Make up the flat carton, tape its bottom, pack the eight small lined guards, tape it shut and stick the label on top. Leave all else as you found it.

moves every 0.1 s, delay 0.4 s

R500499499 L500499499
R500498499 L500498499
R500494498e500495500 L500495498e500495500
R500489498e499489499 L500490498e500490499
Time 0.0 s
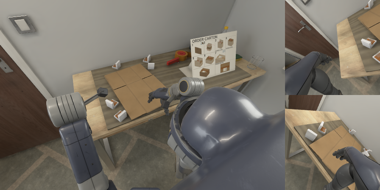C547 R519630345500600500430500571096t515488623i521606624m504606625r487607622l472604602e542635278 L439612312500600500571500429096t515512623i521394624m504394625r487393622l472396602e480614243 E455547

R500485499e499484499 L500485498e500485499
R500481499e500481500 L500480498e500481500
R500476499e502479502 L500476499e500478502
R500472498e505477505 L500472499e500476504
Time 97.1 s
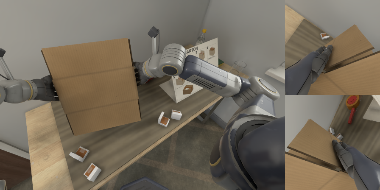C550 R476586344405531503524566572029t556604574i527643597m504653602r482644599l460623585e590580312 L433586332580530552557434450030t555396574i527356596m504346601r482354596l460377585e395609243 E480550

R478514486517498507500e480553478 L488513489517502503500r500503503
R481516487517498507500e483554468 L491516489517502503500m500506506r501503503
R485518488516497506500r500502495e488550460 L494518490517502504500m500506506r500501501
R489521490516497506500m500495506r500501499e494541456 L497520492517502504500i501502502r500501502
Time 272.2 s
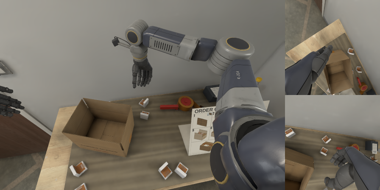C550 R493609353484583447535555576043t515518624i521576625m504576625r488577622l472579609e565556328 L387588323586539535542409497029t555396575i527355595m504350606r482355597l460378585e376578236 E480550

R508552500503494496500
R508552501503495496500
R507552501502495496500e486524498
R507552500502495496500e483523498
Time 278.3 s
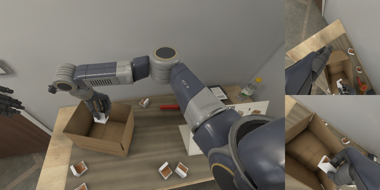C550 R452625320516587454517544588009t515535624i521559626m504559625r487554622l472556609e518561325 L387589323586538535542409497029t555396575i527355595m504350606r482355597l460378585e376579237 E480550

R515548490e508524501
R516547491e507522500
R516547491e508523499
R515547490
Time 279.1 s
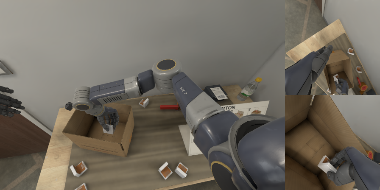C550 R458647316516587453517544588009t515535624i521559626m504559625r487554622l472556609e522573325 L387589323586539535542409497029t555396575i527355595m504350606r482355597l460378585e376579236 E480550

R504531497e496515493
R502528499e495514492
R501526500e494513492
R502524499
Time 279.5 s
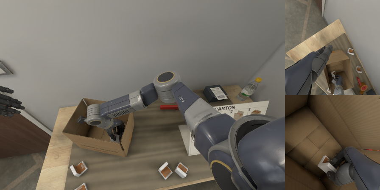C550 R464669312516587453517544588009t515535624i521559626m504559625r487554622l472556609e524584323 L387589323586539535542409497029t555396575i527355595m504350606r482355597l460378585e376579236 E480550

R502515499
hold
hold
hold
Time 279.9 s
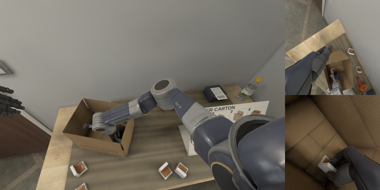C550 R465683311516587453517544588009t515535624i521559626m504559625r487554622l472556609e522590320 L387589323586539535542409497029t555396575i527355595m504350606r482355597l460378585e376579236 E480550

R501500500
hold
Lm500501500
Lm500497496
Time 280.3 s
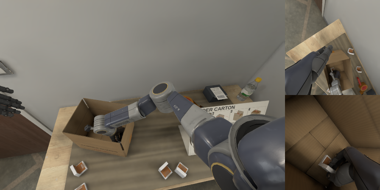C550 R464686311516587454517544588010t515532624i521557625m504557624r487554621l472556609e521592319 L387589323586538535542409497029t555396575i527355595m504350606r482355597l460378585e376579237 E480550

Rt501510498m500500501r500499500
Rt500504499i500498499
Rt500499500i500501500m500501500r500501500
Rt500498500i500502500m500502499r500503500l500502500
Rt500498499i500504500m500504499r500504500l500504500
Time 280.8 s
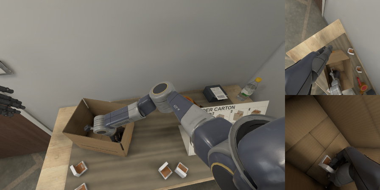C550 R464686311516587454517544588010t515532624i521557625m504557624r487554621l472556609e521592319 L387589323586538535542409497028t555396575i527355595m504352608r482355597l460378585e376579237 E480550

Rt500497499i500504500m500505500r500505500l500505500
Rt500496500i500507501m500506501r500510500l500508500
Rt500498500m500505501r500510500l500509500
Ri500504500l500508500
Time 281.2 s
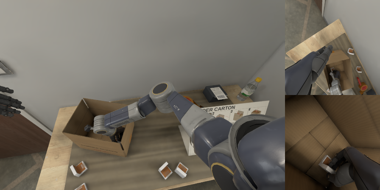C550 R464686311516587454517544588014t515529625i521558625m504558624r487555621l472556609e521592319 L387589323586538535542409497029t555396575i527355595m504350606r482355597l460378585e376579237 E480550

Rm500502501
R501498500i500502500
R501481500
R500459501
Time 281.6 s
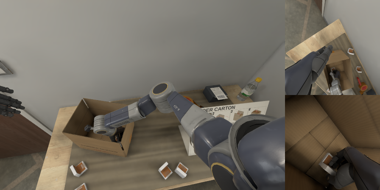C550 R465686311516587454517544588023t515526624i521564626m504565624r487564621l472565609e521592319 L387589323586539535542409497029t555396575i527355595m504350606r482355597l460378585e376579236 E480550

R495448504e502473512
R490448507e496471509
R487448509e493474506
R486448508e494474505
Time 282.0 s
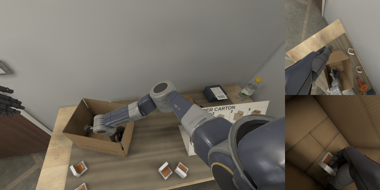C550 R465685311516587454517544588025t515526624i521567625m504567625r487567621l472570609e522591320 L387589323586538535542409497029t555396575i527355595m504350606r482355597l460378585e376579236 E480550

R487448508e492476503
R487448509e493474502
R487449509e490474500
R488450509e491475499
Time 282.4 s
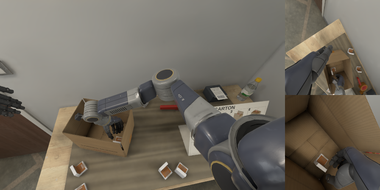C550 R460661314516587454517544588025t515526624i521567625m504567625r487567621l472570609e522579324 L387589323586538535542409497029t555396575i527355595m504350606r482355597l460378585e376579236 E480550

R492466506
R498487501
R501498499
hold
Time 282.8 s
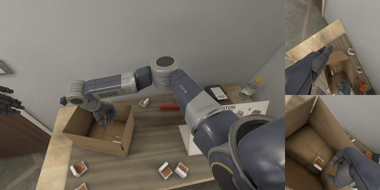C550 R454638318516587454517544588025t515526624i521567625m504567625r487567621l472570609e519567325 L387589323586538535542409497029t555396575i527355595m504350606r482355597l460378585e376579236 E480550

hold
hold
hold
R501500500
hold
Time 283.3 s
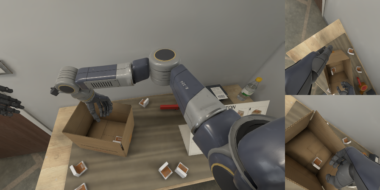C550 R452628320516587454517544588025t515526624i521567625m504567625r487567621l472570609e517562325 L387588323586538535542409497029t555396575i527355595m504350606r482355597l460378585e376578237 E480550

R502500500
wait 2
R514491513502492501500t500497500i500504500m500504500r500504500l501504500
R526484527504485502500t500496500m500505500r500505500
R532481534505482502500t500493500i500506500m500507500r500507500l500506500
R533483534505482502500t500496500i500503500m500503500r500503500l500503500e536483508
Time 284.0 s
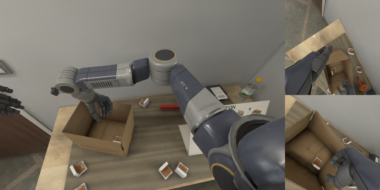C550 R452629320516587454517544588025t515526624i521567625m504567625r487567621l472570609e517562325 L387588323586538535542409497029t555396575i527355595m504350606r482355597l460378585e376578236 E480550

R532486533505482502500t500495500i500505500m500504500r500504500l500505500
R530490532505483502500m500503500
R529493532505483502500
R529496531505482502500
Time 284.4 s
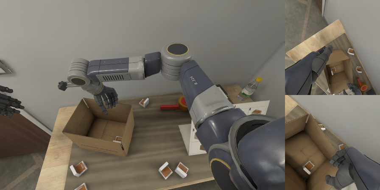C550 R459625328521589460503541591032t515523624i521570625m504571625r487571621l473573609e529559329 L387588323586538535542409497029t555396575i527355595m504350606r482355597l460378585e377578237 E480550

R530499530505482502500e536499498
R529503529505483502500e536501496
R528510528505483502500e532505495
R526517526504484502500
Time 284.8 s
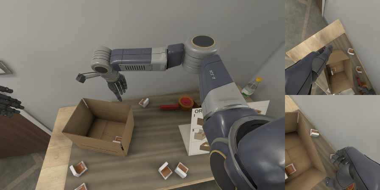C550 R473619346528593475474532591043t514518624i521576625m504576625r487576621l473579609e545554330 L387588323586538535542409497029t555396575i527355595m504350606r482355597l460378585e376578236 E480550

R523524523503488502500
R521532521503491501500
R518540519503491501500e513524495
R517545517503491501500e510523495
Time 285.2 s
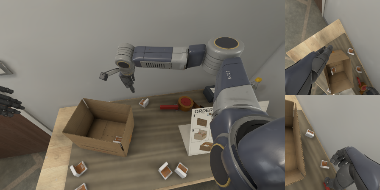C550 R485622359530595490449525583044t514518624i521576625m504576626r487576621l473579609e561555329 L387589323586539535542409497029t555396575i527355595m504350606r482355597l460378585e376579236 E480550

R516547515503492501500e506526495
R515548514503492502500e505528494
R515548514503492502500e502528494
R516548515503492501500e498529494
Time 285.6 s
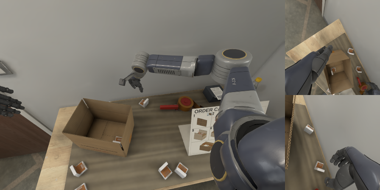C550 R494636370529596499436521574044t514518624i521576625m504576626r487576621l473579609e569564326 L387589323586539535542409497029t555396575i527355595m504350606r482355597l460378585e376579236 E480550

R515548515503491501500e495528494
R514545514503492501500e493526494 Lm500501500
R509527508502495501500e494517496 Lm500497496
R504508502
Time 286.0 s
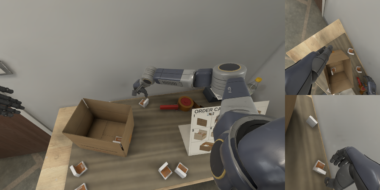C550 R500657377527596506427517566044t514518624i521576625m504576626r487576621l473579609e572575324 L387589323586539535542409497029t555396575i527355595m504350606r482355597l460378585e376579236 E480550

hold
hold
hold
hold
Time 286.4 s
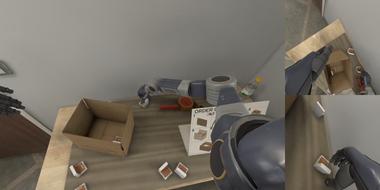C551 R506675383526596512420514558044t514518624i521576625m504576626r487576621l473579609e570586321 L387589323586539535542409497028t555396575i527355595m504352608r482355597l460378585e376579236 E480550

R500499499
R499499498
hold
hold
hold
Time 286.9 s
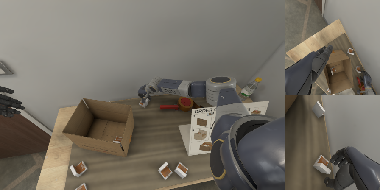C550 R506675383525596512419514558044t514518624i521576625m504576625r487576621l473579609e570586321 L387589323586539535542409497029t555396575i527355595m504350606r482355597l460378585e376579236 E480550

R501514502
R500529504500501500500
R500532502
R501526501
R501514499
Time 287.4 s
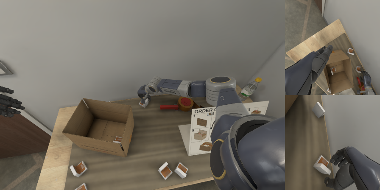C550 R505675383525596512419514558044t514518624i521576625m504576626r487576621l473579609e570586321 L387589323586539535542409497029t555396575i527355595m504350606r482355597l460378585e376579236 E480550

hold
R501499499
Rt501505500i500496500m500495500r500496500l500495500
Rt501512500i500488500m500488500r500488500l500487500
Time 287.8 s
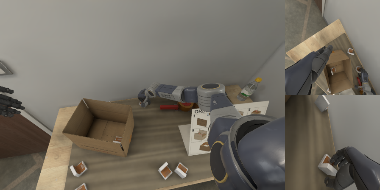C551 R505687385526596511420514558044t514518624i521576625m504576626r487576621l473579609e564594319 L387589323586539535542409497029t555396575i527355595m504350606r482355597l460378585e376579236 E480550

Rt500512500i500488500m500488500l500487500
Rt500510500i500487500m500487500r500488500l500488500
Rt500509500i500494500m500494500r500495500l500495500
R501499498t500502500i500494499m500494499r500495500l500495500
